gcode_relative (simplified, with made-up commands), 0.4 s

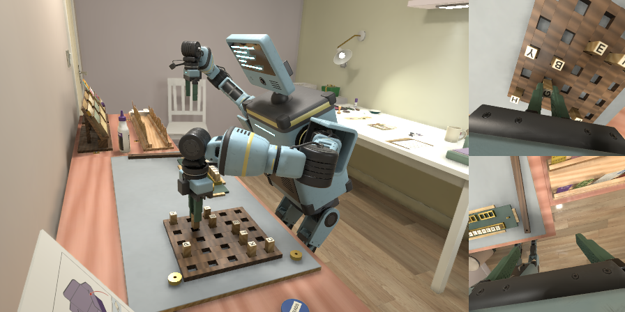R 365 -350 1257, 0 0 -100, 0 -100 0, 110. L 550 358 1053, 0 0 -100, -17 98 0, 16. Base. Camera 761 1087 1509, -38 -86 -35, -92 39 4

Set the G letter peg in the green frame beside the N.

T2 G91 G1 X-8.3 Y-36.6 Z68.6 A-0.2 B-0.2 C11.1 S0.4
